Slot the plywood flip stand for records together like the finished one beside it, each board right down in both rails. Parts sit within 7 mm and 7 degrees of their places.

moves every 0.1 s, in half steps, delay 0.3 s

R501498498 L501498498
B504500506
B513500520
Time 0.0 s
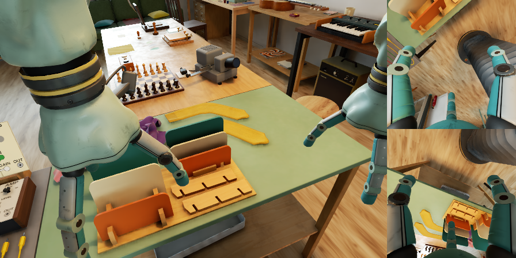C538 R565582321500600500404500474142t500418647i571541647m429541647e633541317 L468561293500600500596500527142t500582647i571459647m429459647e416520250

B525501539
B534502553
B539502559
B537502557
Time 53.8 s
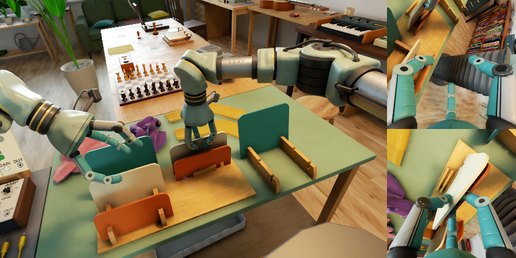C538 R493617380500600500533500406013t500495645i515512648m485512648e560552356 L454584335574567499567426499076t500546647i540477647m460477647e410555265

Ri492483493m508483493
hold
hold
R501490498
R501480498
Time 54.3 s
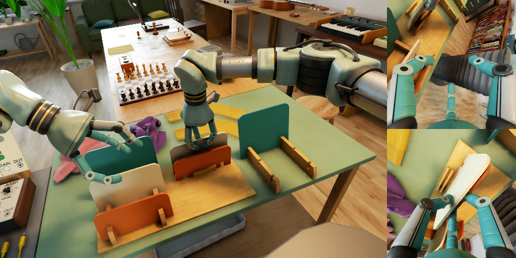C538 R493617380500600500533500406012t500495646i514512647m486512648e560552356 L454584335574567499567426499076t500546647i540477647m460477647e410555265

R501462498
R502444496
R508424498
R514412499498500499500
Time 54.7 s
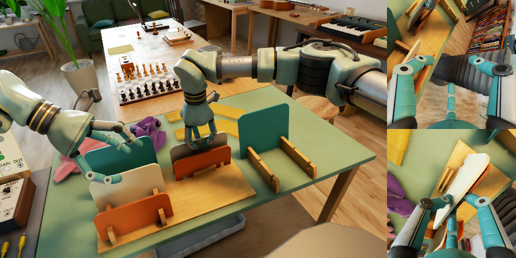C538 R493615380500600500533500406012t500495646i514511647m486511648e560551356 L454584335574567499567426499076t500546647i540477647m460477647e410555265

R525396500
R536386501496500498500
R547386501495500497500e522434498
R557394504492500498500e529440498
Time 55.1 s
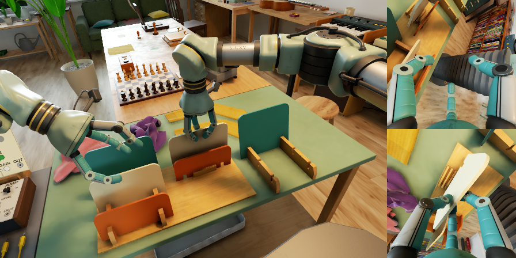C538 R494604380500600500533500406011t500495646i514511647m486511648e561542356 L454584335574567499567426499076t500546647i540477647m460477647e410555265

R575428505490500497500e545464502
R591464509490500497500
R607504509489500496500
R617530512487500495500
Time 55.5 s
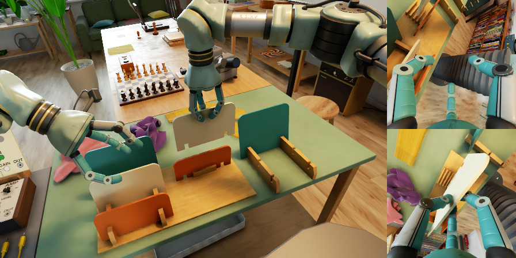C538 R502586381501600496533496406011t500495646i514511647m486511648e567532356 L454584335574567499567426499076t500546647i540477647m460477647e410556265

R624546511485500494500
R627550513485500494500
R628552511485500494500
R627552510485500494500
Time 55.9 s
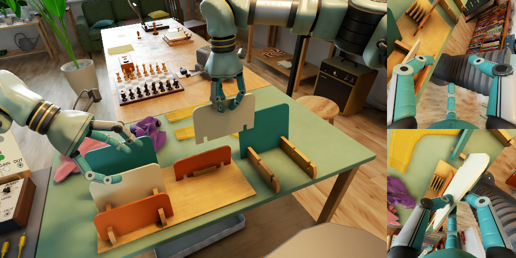C538 R517587382503600491533490406011t500495646i514511647m486511648e581534357 L454584335574567499567426499076t500546647i540477647m460477647e410555265

R620552509487500495500
R612548509489500496500
R588544505490500497500
R564540501493500496500
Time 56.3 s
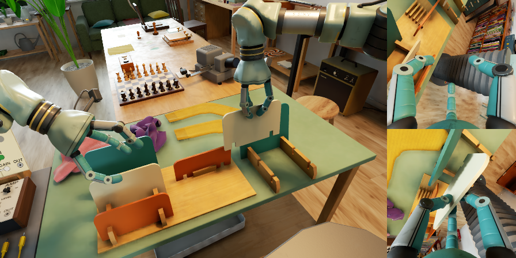C538 R538596384506598483533481407011t500495646i514511647m486511648e596538356 L454584335574567499567426499076t500546647i540477647m460477647e410555265

R536532497
R517522494
R506512494
R503506495
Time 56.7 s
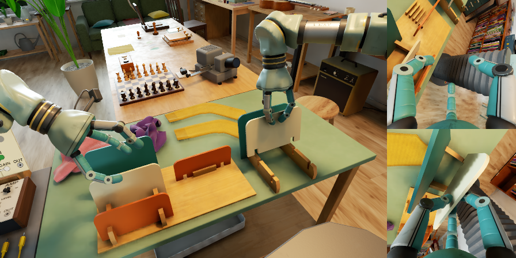C538 R552604386508597477532476408011t500495646i514511647m486511648e603542355 L454584335574567499567426499076t500546647i540477647m460477647e410555265

hold
hold
hold
hold
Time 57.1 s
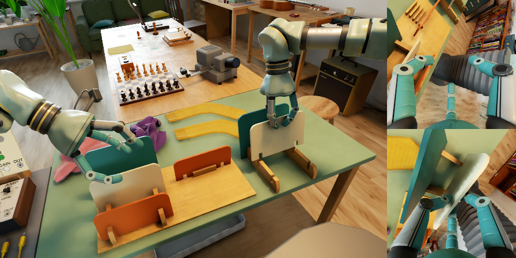C538 R553607385509597477532476409011t500495646i514511647m486511648e604543355 L454584335574567499567426499076t500546647i540477647m460477647e410555265

hold
R497494496
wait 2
R497496496
R496500495
R497506494
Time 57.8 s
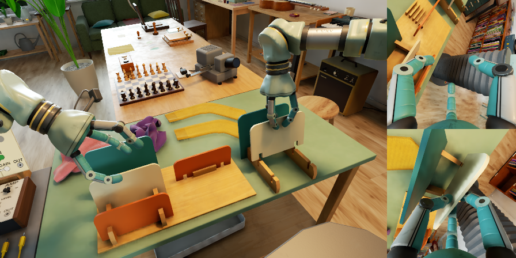C538 R553606385509597477532476408011t500495646i514511647m486511648e604543355 L454584335574567499567426499076t500546647i540477647m460477647e410555265

R498514492
R499522490
R500528491
R501530489
R502528492
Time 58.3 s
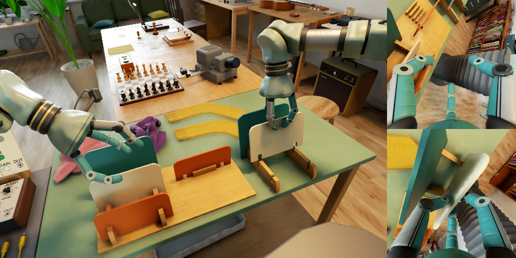C538 R552608385509597477532476408011t500495646i514511647m486511648e604544355 L454584335574567499567426499076t500546647i540477647m460477647e410555265

R502526492
R502524492
R503524490
R503528490
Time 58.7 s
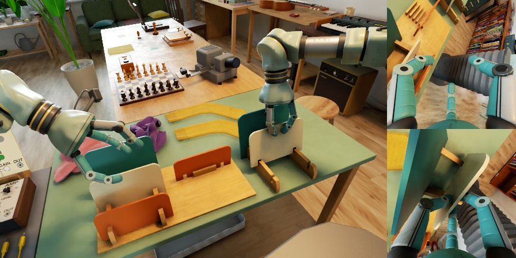C538 R553613384509597477532476409011t500495646i514511647m486511648e604547355 L454584335574567499567426499076t500546647i540477647m460477647e410555265

R502528492
R502524492
hold
Ri505497503
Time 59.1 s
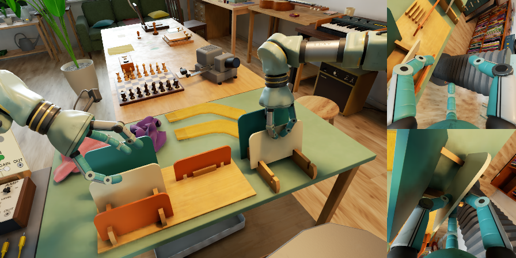C538 R553615383508597478532476408008t500494646i511509646m489510646e604548355 L454584335574567499567426499076t500546647i540477647m460477647e410555265

Ri508495503m502486496
Ri509492503
Ri508491501
Ri504489499m500487497
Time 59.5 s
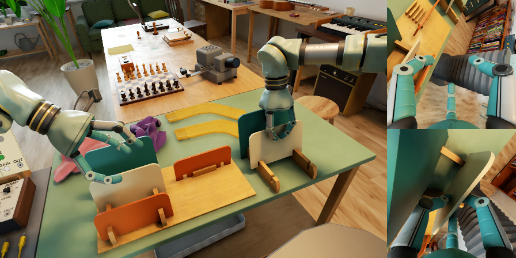C538 R552617383508597477532476408008t500494646i513511648m491510645e604549355 L454584335574567499567426499076t500546647i540477647m460477647e410555265

Ri500487496m500487498
R505506496
R504502497
R503496499
R503490499
R501484498
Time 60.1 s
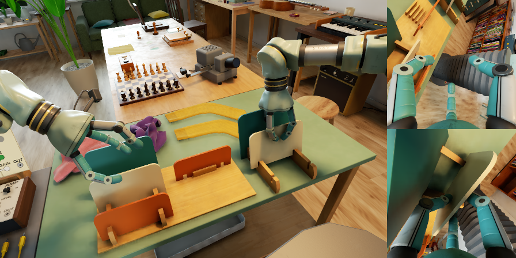C538 R552617383508597477532476408010t500494646i517510648m491510645e604549355 L454584335574567499567426499076t500546647i540477647m460477647e410555265

R500482500
hold
R499488497
hold
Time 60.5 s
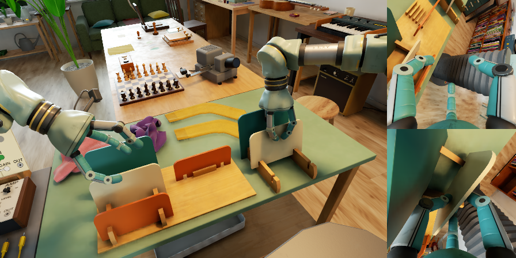C538 R553616383508597477532476408010t500494646i517509648m491510646e604548355 L454584335574567499567426499076t500546647i540477647m460477647e410555265

hold
hold
hold
R501498498501502503500
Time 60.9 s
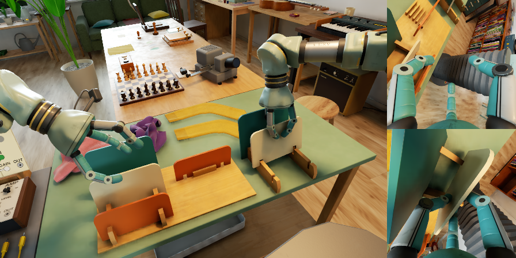C538 R553615383509597477532476409010t500494646i517509648m491510646e604548355 L454584335574567499567426499076t500546647i540477647m460477647e410555265

R502498496501504503500
R505498496503506504500
R505498496503508504500
R505498496
R504498497501504503500
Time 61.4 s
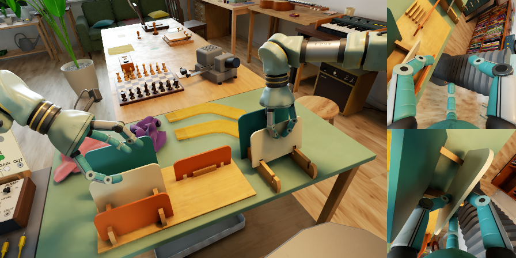C538 R553615383507597478531477408010t500494646i517509648m491510646e605548354 L454584335574567499567426499076t500546647i540477647m460477647e410555265

hold
hold
hold
R500498496
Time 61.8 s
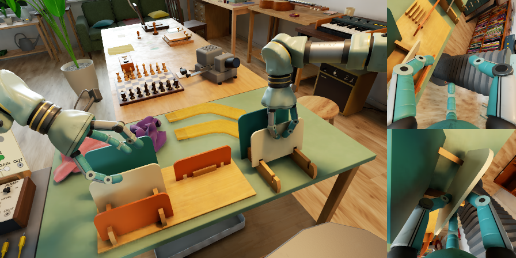C538 R553615383505597478529477407010t500494646i517509648m491510646e607548354 L454584335574567499567426499076t500546647i540477647m460477647e410555265

R500500496500502500500
R500504496
R501510494
R501514494501502498500
R502518492
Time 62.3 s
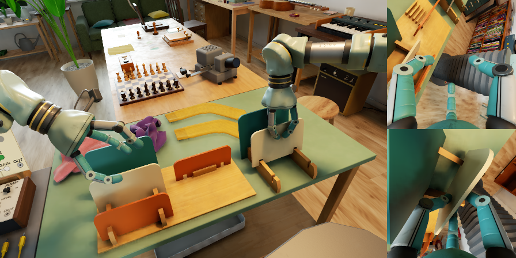C538 R554616383504597478528477407010t500494646i517509648m491510646e607549354 L454584335574567499567426499076t500546647i540477647m460477647e410555265

R500520491
R500520491
R501516494
R501514494
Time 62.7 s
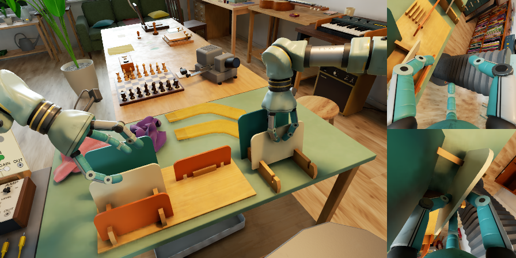C538 R554619382505597478527477406010t500494646i517509648m491510646e608550354 L454584335574567499567426499076t500546647i540477647m460477647e410555265

hold
hold
hold
Rt500513493i497499499m503494498
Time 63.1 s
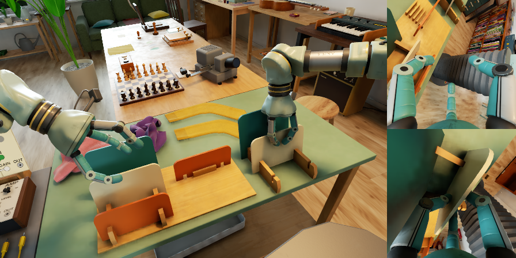C538 R554622382505597478527478406010t500494646i517509648m492511646e608552353 L454584335574567499567426499076t500546647i540477647m460477647e410555265

R499498497t500504498i499500500m500497500
R501494498t500499500i501500500m499500500
R500488500t500497500i503499500m497499500
R499478502t500496500i504500500m496500500
R498464504t500496500i504501500m495501500
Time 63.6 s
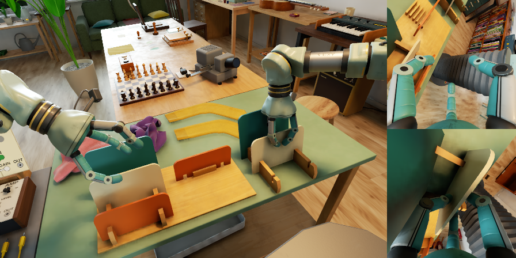C538 R554622382505597478527478406012t500494646i517511649m492512646e608552354 L454584335574567499567426499076t500546647i540477647m460477647e410555265

R493446505t500483499i508505498m487504500
R485434506502500501500t500483500m487504501
R465432501504500502500i503502499m491501501
R441438495505498503500i499500499
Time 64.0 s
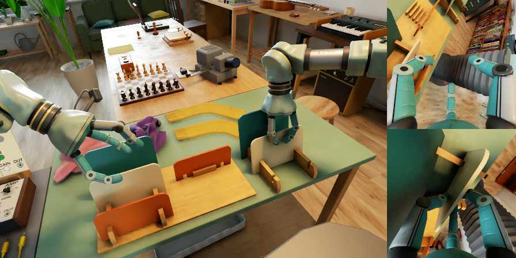C538 R554617383505597478527478406023t500485647i522512648m486513646e607550354 L454584335574567499567426499076t500546647i540477647m460477647e410555265

R408448484508498502500t500499500i498499500
R383456476512496502500m500499500
R368468471514496503500
R364478469516496504500
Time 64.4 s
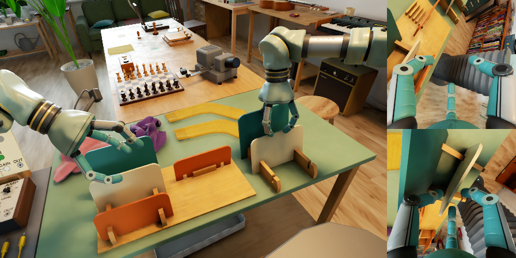C538 R548609383504598480528480406040t500473647i525514647m477514647e602545355 L454584335574567499567426499076t500546647i540477647m460477647e410555265

R369498469514498503500
R377516471514498503500
R383532472513498505500
R386542474513496505500
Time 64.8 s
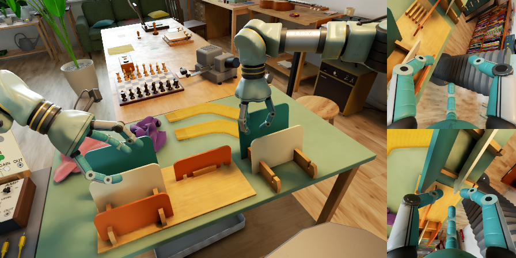C538 R527604379503599487530487406039t500473647i524514647m477514647e588544358 L454584335574567499567426499076t500546647i540477647m460477647e410555265

R393546475511496504500
R401544477511496504500
R419534481510498503500
R442524484
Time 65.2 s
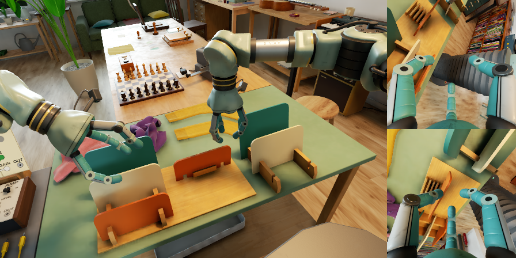C538 R508609376501600494532494405039t500473647i524514647m477514647e573548358 L454584335574567499567426499076t500546647i540477647m460477647e410555265

R467512489
R487506495504500502500
hold
R501498498
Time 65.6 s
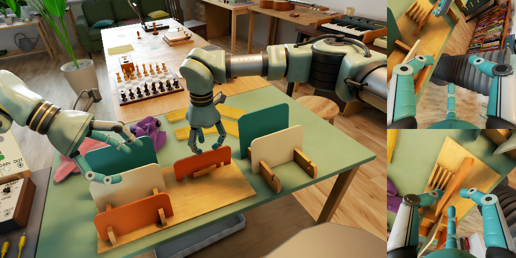C538 R495615373500600499533499406039t500473647i524514647m477514647e563551357 L454584335574567499567426499076t500546647i540477647m460477647e410555265

hold
hold
hold
hold
